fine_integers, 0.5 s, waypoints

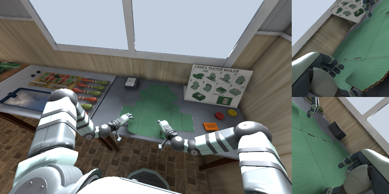R 447 -16 37, 35 21 -91, 78 47 41, 32, tips 11 9 105, 12 70 105, 5 37 62, -8 34 56. L 442 203 29, 38 -20 -90, -80 42 -43, 49, tips 13 -9 105, 18 -70 106, 4 -70 105, -10 -70 102. Base. Camera 130 17 699, 64 13 -76, 21 -98 0
44695,-1594,3718,14138,25108,5312,3182,1121,880,10467,1224,6980,10511,530,3665,6214,-835,3366,5558,44232,20256,2869,-14810,24526,-5560,4864,1250,-864,10462,1760,-6996,10555,352,-6978,10533,-1040,-7046,10216,0,0,0

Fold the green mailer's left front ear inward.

44697,-1514,3372,14318,25106,5308,3544,1726,499,10469,1317,7020,10507,529,3663,6204,-806,3351,5570,44509,14085,7263,-14755,24721,-5497,4790,1332,-960,10439,1759,-7015,10556,346,-7061,10524,-1045,-7077,10215,34,-7,2
